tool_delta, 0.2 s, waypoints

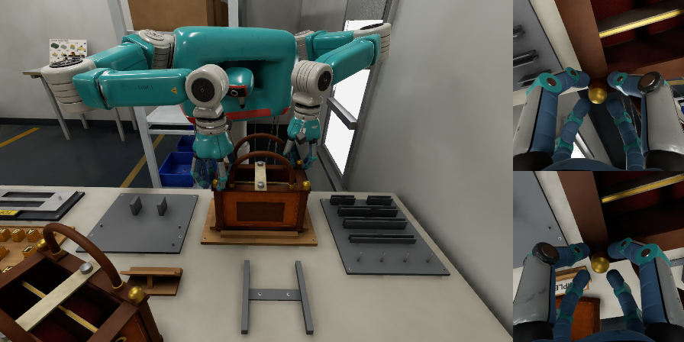R -87 315 458, 0 100 0, 50 0 -87, 30, tips 0 -22 123, 22 0 123, 0 22 123, -22 0 123. L 124 314 557, 0 100 1, -87 0 -49, 30, tips 0 22 123, 21 0 123, 0 -22 123, -22 0 123. Base. Camera 1306, 1 53 85, 100 -3 0

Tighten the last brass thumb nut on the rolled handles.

R500500489500500500501t500499499i500500500m500500500r500500500 L500500488500500500499t500500500i500500500m500500500r500500500 B500500500
